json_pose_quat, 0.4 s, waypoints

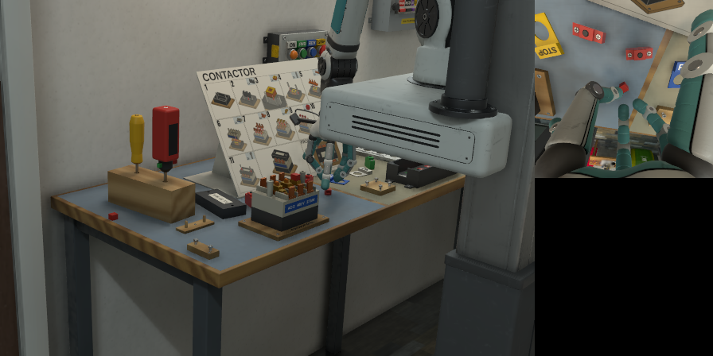R 457 -215 48, 0 0 -100, -64 -77 0, 21, tips 0 -16 145, 111 -36 130, 13 18 146, -10 13 145, -109 -36 133. Base. Camera -519 1077 548, 64 -71 -30, -73 -68 4
{"arm": {"position": [0.457, -0.215, 0.048], "rotation": [0.002, 0.941, -0.339, -0.001], "gripper": 0.021, "thumb": [0.000, -0.016, 0.145], "index": [0.111, -0.036, 0.130], "middle": [0.013, 0.018, 0.146], "ring": [-0.010, 0.013, 0.145], "little": [-0.109, -0.036, 0.133]}, "base": [0.000, 0.000, 0.000]}

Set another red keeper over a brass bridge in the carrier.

{"arm": {"position": [0.460, -0.215, 0.047], "rotation": [-0.001, 0.913, -0.408, 0.000], "gripper": 0.022, "thumb": [0.000, -0.019, 0.147], "index": [0.112, -0.037, 0.129], "middle": [0.011, 0.015, 0.147], "ring": [-0.011, 0.015, 0.147], "little": [-0.113, -0.037, 0.128]}}
